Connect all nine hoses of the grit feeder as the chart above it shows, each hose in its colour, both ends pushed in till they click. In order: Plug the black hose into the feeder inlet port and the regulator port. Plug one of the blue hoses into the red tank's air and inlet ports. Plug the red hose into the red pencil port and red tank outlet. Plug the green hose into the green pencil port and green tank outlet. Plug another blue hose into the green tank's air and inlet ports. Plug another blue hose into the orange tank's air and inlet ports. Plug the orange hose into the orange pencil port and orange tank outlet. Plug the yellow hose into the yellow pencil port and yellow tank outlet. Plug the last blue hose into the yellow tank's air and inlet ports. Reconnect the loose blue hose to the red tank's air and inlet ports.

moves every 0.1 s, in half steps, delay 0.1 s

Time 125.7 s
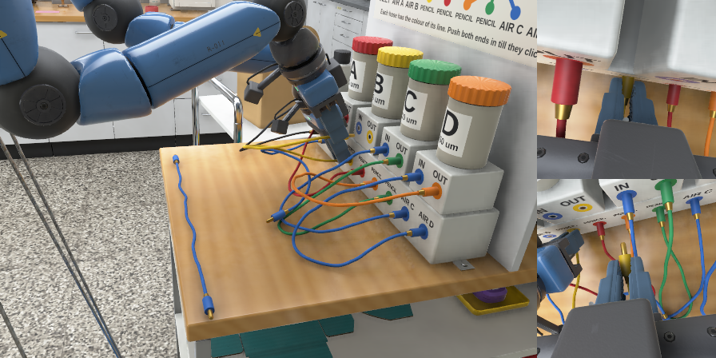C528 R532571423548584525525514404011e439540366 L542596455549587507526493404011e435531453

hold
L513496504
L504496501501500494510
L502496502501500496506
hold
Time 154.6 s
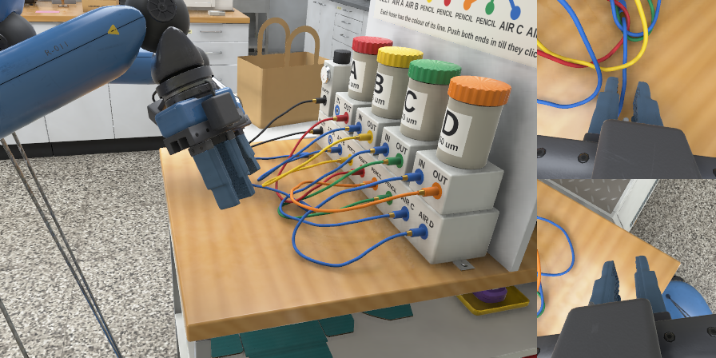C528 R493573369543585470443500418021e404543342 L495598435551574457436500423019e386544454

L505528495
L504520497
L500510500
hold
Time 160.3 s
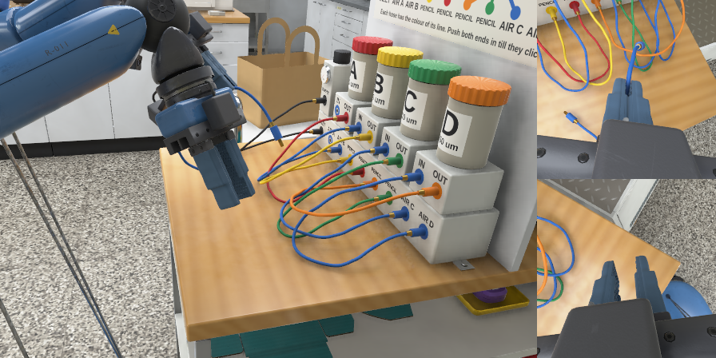C528 R493573369543585470443500418021e404543342 L486555426570569481474500403005e374543459

hold
hold
hold
hold
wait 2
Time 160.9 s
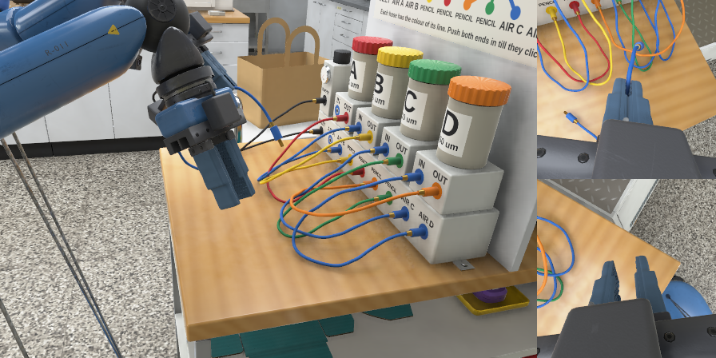C528 R493573369543585470443500418021e404543342 L486555426570569481474500403005e374543459

hold
hold
hold
hold
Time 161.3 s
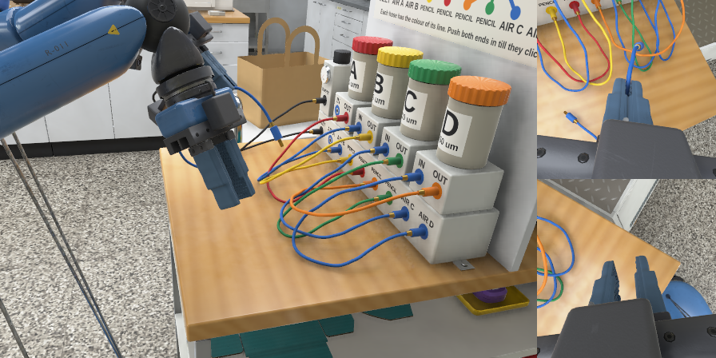C528 R493573369543585470443500418021e404543342 L486555426570569481474500403005e374543459

L501510490502508502500
L501522480502516502500
L502532469500522502500
L503538463500528502500
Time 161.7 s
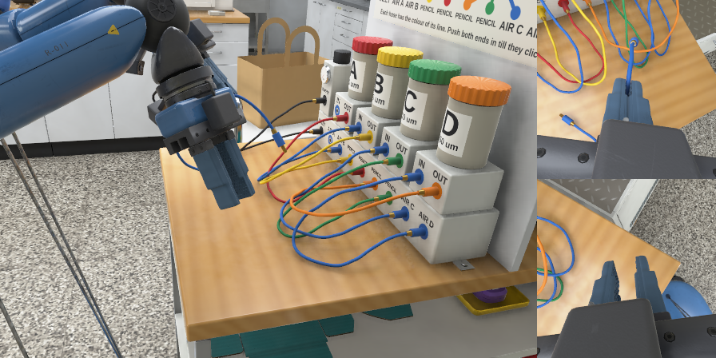C528 R493573369543585470443500418021e404543342 L486558424568570478468501405005e374543459

L503542459500532502500
L501544460500532502500
L501544460500532502500
L500546458502532502500
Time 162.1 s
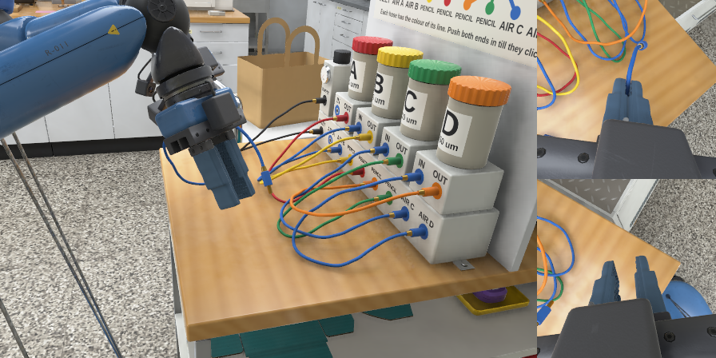C528 R493573369543585470443500418021e404543342 L487569414559571462445500417005e377543458

L502546455502530502500
L502548453501530504500
L504548453503530504500
L502550455502528502500
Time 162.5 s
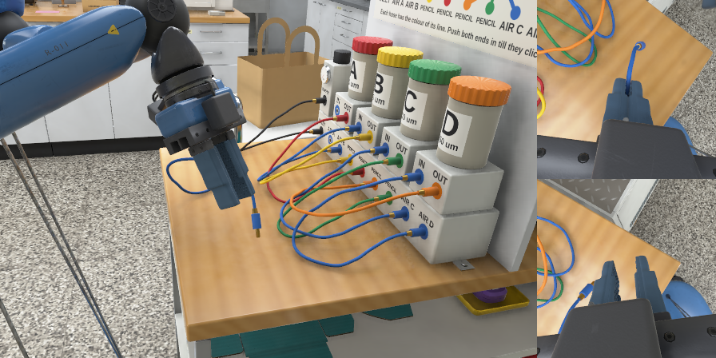C528 R493573369543585470443500418021e404543342 L488579404547573450427500432005e383544457

L499550466502524502500
L497548478505518503500
L493544495505510503500
L489542508505504503500
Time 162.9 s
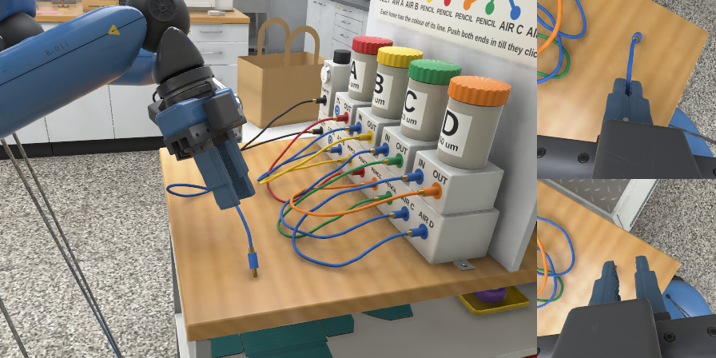C528 R493573369543585470443500418021e404543342 L488589397537575445417500444005e390544454

L486544516505502503500
L487544520505500503500
L488540518504500501500
L490534514504500501517
